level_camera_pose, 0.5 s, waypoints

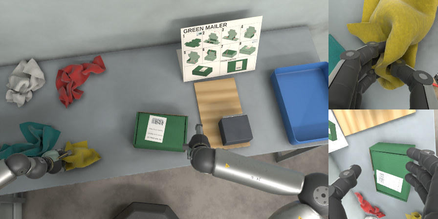R 128 1084 242, 3 89 46, -8 46 -89, 69, tips 0 -44 145, 23 43 147, 0 43 147, -23 43 147. L -433 1252 193, 5 96 28, 41 24 -88, 0, tips 0 9 144, 23 2 144, 0 -9 148, -23 1 144. Base. Camera 1302, 0 95 32, 100 0 0
R532771310503589546492546411069t500500500i500500500m500500500r500500500 L392813298505596528541524412000t500500500i500500500m500500500r500500500 B500500500

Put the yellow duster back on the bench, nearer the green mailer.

R532771310503589546492546411070 L390817297506596528541524412000t500488494i500501500m500511495r500502499
